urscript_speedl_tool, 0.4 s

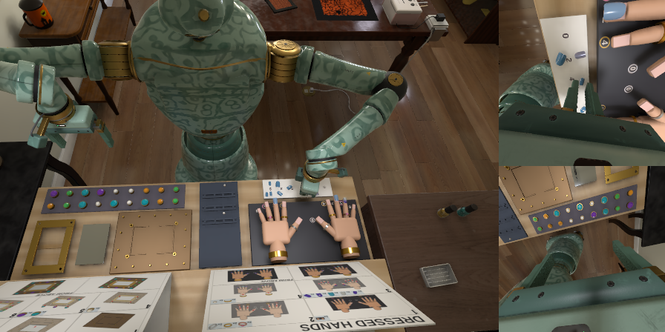R -389 637 397, 0 100 0, -100 0 -5, 110. L 227 860 375, 0 100 0, -24 0 -97, 14. Base. Camera 1682, 5 88 47, 100 -5 0

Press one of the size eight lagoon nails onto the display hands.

speedl(in_tool([0.000, 0.000, 0.000, 0.00, 0.00, 0.00]), a=5) # right
rq_move(0) # right
speedl(in_tool([-0.001, 0.002, 0.040, 0.00, 0.00, 0.00]), a=5) # left
rq_move(223) # left
set_base([0.000, 0.000, 0.000])
